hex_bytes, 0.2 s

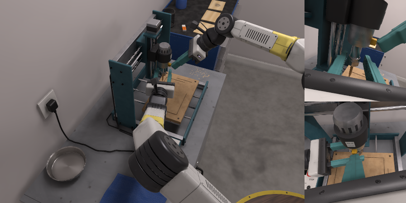R 99 659 805, -65 75 9, 14 1 99, 0. L 54 712 822, 15 10 98, 99 0 -15, 42. Camera 915, 0 74 67, 100 -1 0

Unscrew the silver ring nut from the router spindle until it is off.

8017FF801800800800FFE7F77FA7FA9DC8017CB9D9
